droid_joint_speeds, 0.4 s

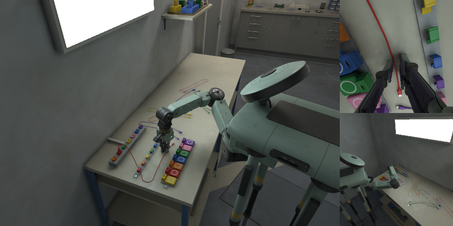R joints 46 104 -77 125 -71 93 -8, 582 123 880, 0 -1 -100, 100 -1 0, 13. Torso joints 586. Base. Camera -64 833 1810, 53 -62 -57, -76 -65 -1

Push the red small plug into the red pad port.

[0.07, 0.01, 0.07, 0.00, 0.06, 0.04, -0.06, 0.77, 0.000, 0.000, 0.000, 0.000]
